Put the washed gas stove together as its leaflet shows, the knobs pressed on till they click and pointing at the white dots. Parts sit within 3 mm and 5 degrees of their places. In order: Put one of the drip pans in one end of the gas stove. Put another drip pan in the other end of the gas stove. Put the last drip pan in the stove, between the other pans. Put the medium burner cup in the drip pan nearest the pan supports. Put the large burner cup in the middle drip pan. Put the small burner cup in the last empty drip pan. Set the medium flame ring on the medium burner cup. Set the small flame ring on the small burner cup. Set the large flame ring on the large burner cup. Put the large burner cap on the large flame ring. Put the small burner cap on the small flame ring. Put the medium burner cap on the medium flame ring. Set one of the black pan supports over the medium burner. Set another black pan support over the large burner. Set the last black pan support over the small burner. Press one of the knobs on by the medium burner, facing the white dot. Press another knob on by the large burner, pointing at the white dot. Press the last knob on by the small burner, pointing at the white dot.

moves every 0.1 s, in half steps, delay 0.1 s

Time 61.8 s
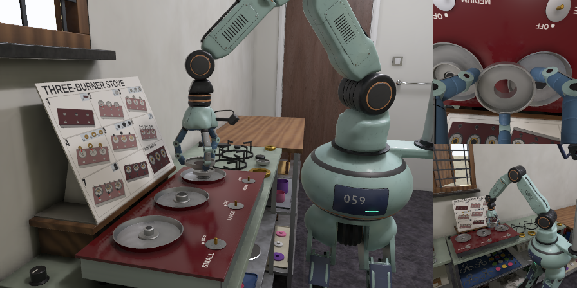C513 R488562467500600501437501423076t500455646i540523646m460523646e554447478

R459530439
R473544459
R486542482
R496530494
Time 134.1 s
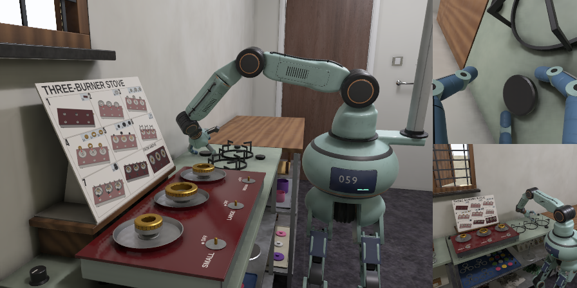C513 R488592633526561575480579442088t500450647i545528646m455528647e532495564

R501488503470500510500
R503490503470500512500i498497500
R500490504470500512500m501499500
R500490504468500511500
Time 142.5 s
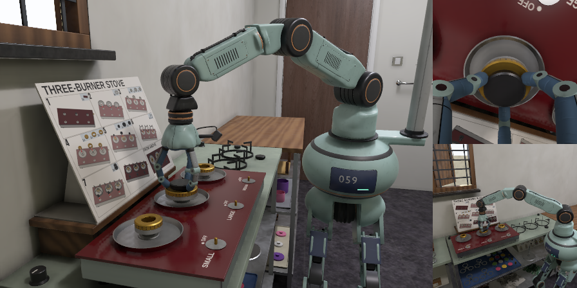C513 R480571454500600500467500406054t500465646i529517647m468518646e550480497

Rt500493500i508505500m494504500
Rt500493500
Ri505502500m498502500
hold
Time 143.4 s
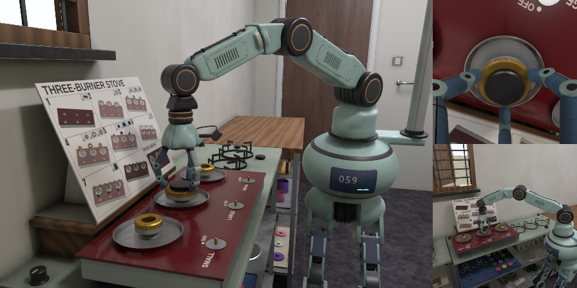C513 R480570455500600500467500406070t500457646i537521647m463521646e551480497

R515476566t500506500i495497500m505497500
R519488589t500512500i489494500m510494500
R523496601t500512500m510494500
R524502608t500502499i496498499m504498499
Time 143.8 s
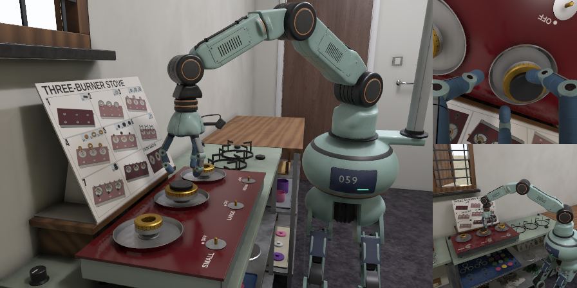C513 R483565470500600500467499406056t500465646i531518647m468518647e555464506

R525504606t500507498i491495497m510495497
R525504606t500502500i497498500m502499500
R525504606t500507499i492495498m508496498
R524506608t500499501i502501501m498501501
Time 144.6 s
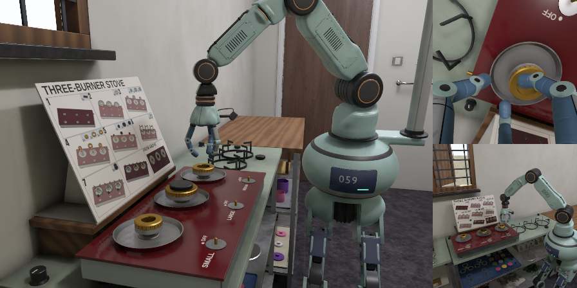C513 R493567514500600499467499406043t500470646i525515646m475515646e560450524

R524506608
R526504605
R524506604
R525506606
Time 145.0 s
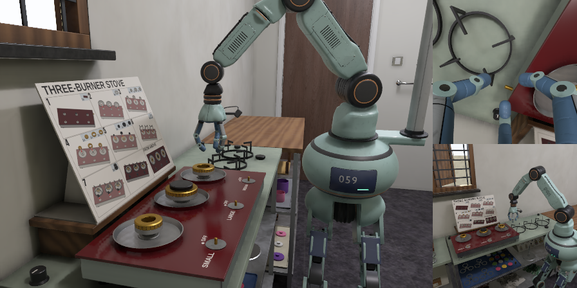C513 R499568540500600499467499406044t500470646i526515647m474515646e562445537

R525506606
R525506606
R525506606
R523506606
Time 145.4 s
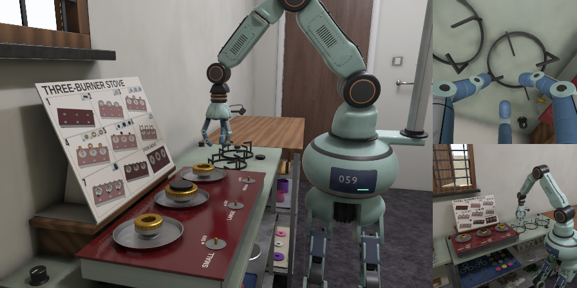C513 R504570564500600499467499406044t500470646i526515647m474515646e562445548

R523506606
R523506606
R525506606
R525506606
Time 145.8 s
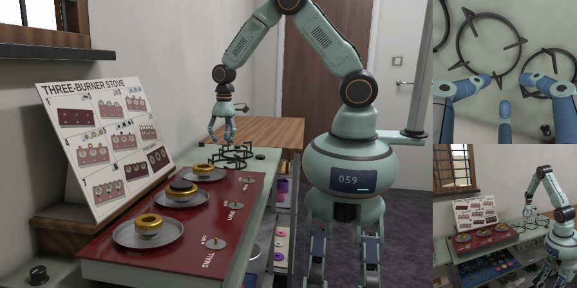C513 R509571587500600499467499406044t500470646i526515647m474515646e562446560

R525506606
R525506606
R525506606
R524506608
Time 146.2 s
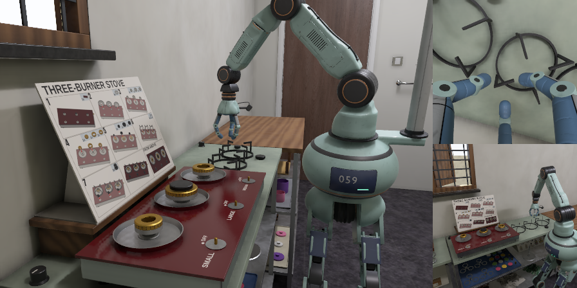C513 R514572610500600499467499406044t500470646i526515647m474515646e563449574

R525506606
R526506605
R525506606
R524510604
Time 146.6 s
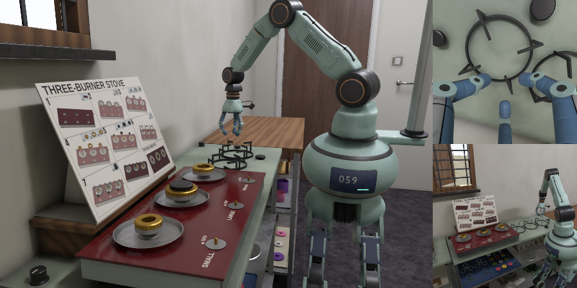C513 R519573631500600499467499406044t500470646i526515647m474515646e564454584

R525514606
R523524601
R522538592504500501500
R517552571
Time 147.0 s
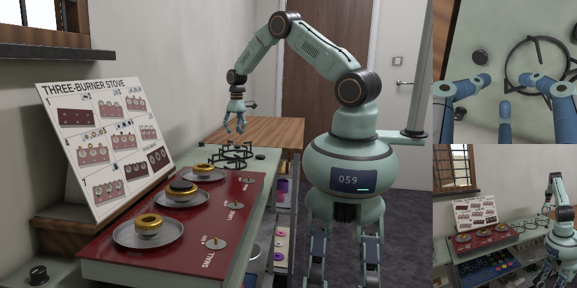C513 R524577654500600499467499406044t500470646i526515647m474515646e566463599

R510558545
R503550520
R500534506
R500518500
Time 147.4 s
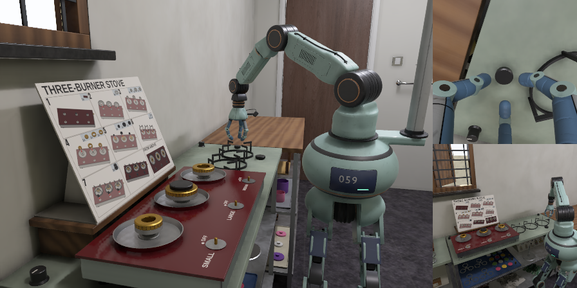C513 R526588665500600499467499406044t500470646i526515647m474515646e566473608

R501506498
hold
hold
R500508500
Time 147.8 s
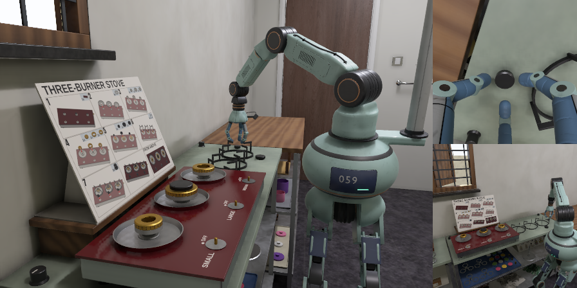C513 R526590665500600500467500406044t500470646i526515647m474515646e565474608

R500518500
R498526499
R497526501t500504500i496498500m504498500
R500522500
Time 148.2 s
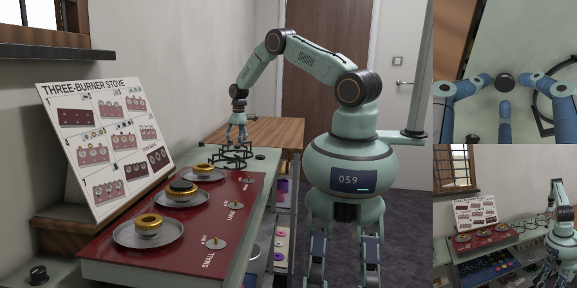C513 R526594665500600500467500406044t500470646i526515647m474515646e564477609

R500514500t500504500i496498500m504498500
R500506500t500504500i496497500m504498500
Rt500504500i496497500m504498500
Rt500504500i496497500m504498500
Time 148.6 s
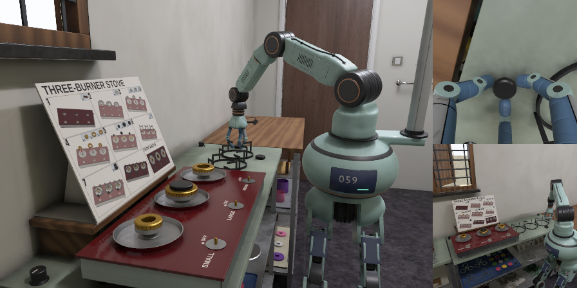C513 R526597665500600500467500406035t500475646i522513647m478513646e564478610

Rt500504500i495498500m504497500
Rt500502499i496498498m503498498
Rt500506497i490495495m509494495
R500498500t500511495i485491492m515491492
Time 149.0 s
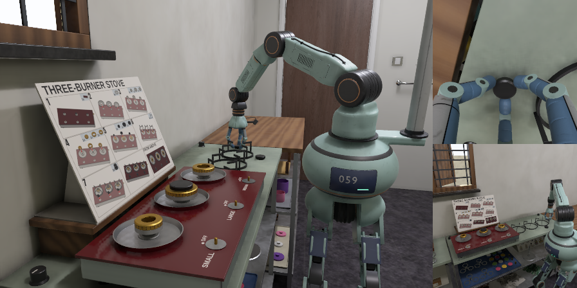C513 R526597665500600500467500406029t500477647i519511647m480512647e564478609

R500484500t500513495i484491492m516491492
R500466496t500512495
R495444481
R490428460
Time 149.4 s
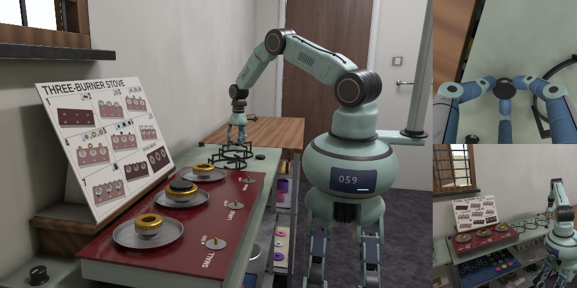C513 R526590663499600500467500406027t500478646i518510646m481511646e565473607

R484430436
R481444417
R478458408
R478468403
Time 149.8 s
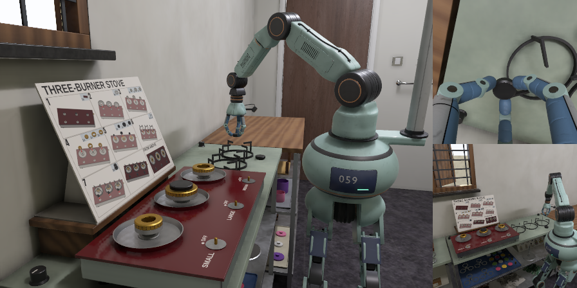C513 R522577647499600501467501406027t500478646i518510646m481511646e565459594

R476474398
R476476398
R476478398
R477478399
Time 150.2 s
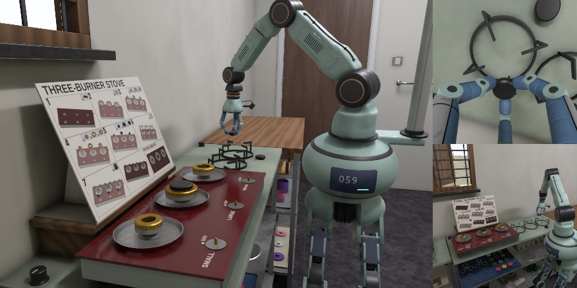C513 R517572624499600501467501406027t500478646i518510646m481511646e564451579

R477478399
R476478398
R476478398
R476478398
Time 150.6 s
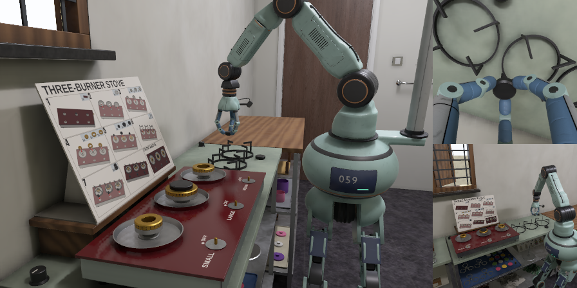C513 R513568605500600501467501406027t500478646i518510646m481511646e565446569

R477478399
R476478398
R476478398
R476480402
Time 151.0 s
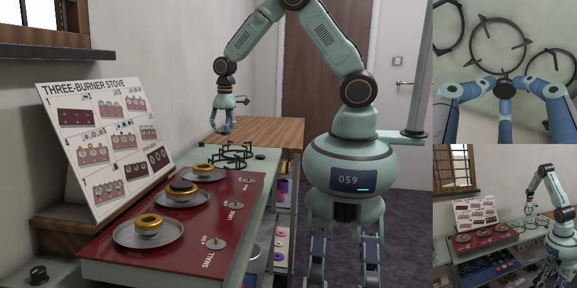C513 R507562579500600501467501406027t500478646i518510646m481511646e567441553

R479482412m514490493
R484484427
R490488449
R493492467
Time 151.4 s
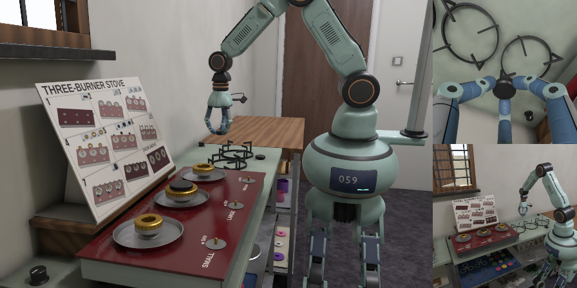C513 R504559564500600501467501406027t500478646i518510646m481511646e568440546

R495496485
R498500495498500499500
R500500500
hold
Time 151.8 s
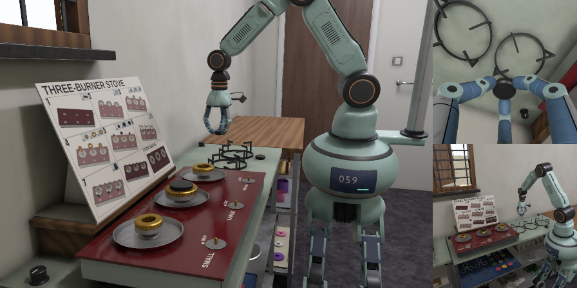C513 R503558561500600500467500406027t500478646i518510646m481511646e568440544

B501500500
B507500500
B520500500
B534500500
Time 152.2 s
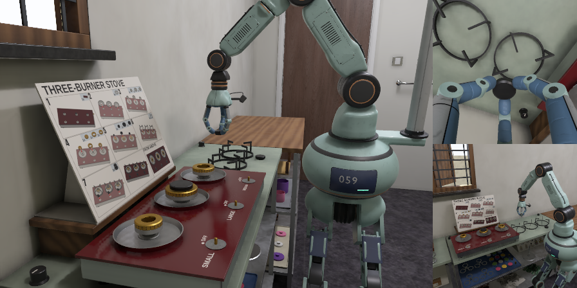C513 R502558559500600500467500406027t500478646i518510646m481511646e567440541

B546500500
B555500500
Ri486491493m515491493 B559500500
B560500500
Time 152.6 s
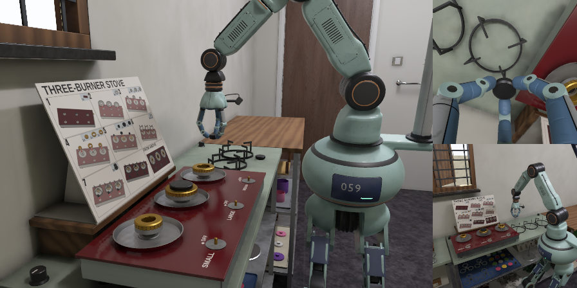C513 R497558536500600500467500406027t500478646i518510646m481511646e562440519

B556500501
B550501501
B539501500
B527500500
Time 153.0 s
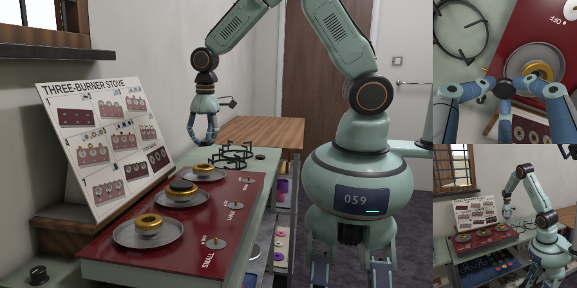C513 R491558513500600501467501406027t500478646i518510646m481511646e557440497

B513500500
hold
hold
hold
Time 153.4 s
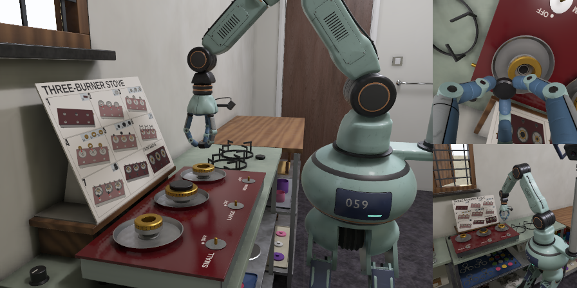C513 R491558511500600500467500406027t500478646i518510646m481511646e556440494

hold
hold
hold
hold
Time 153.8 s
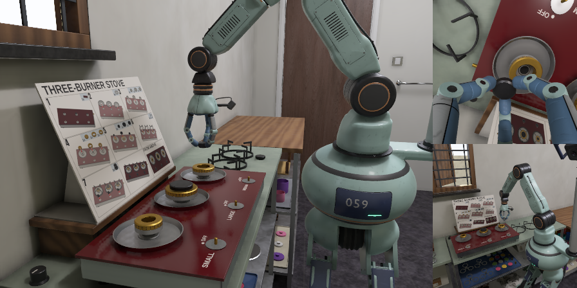C513 R491558511500600500467500406027t500478646i518510646m481511646e556440494

R500484500
R498472493
R493472469
R486482443
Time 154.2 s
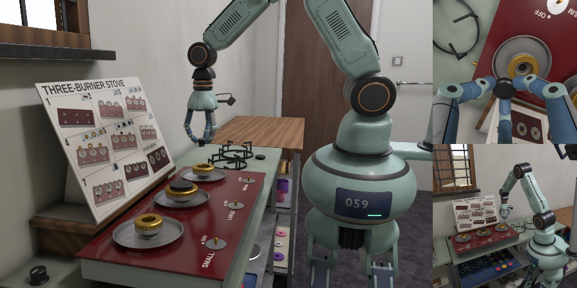C513 R490554510500600500467500406027t500478646i518510646m481511646e558439493

R480492419
R479502406
R477508399
R477510401
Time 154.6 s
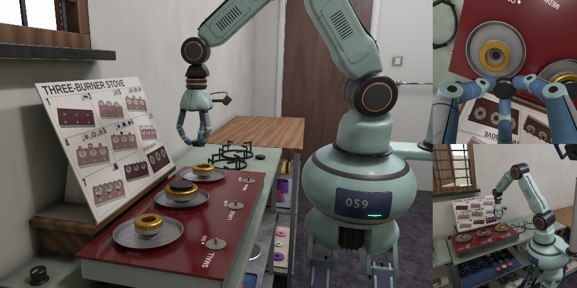C513 R486553489500600501467501406027t500478646i518510646m481511646e557440484

R477512401
R477514399
R477514399
R477512401
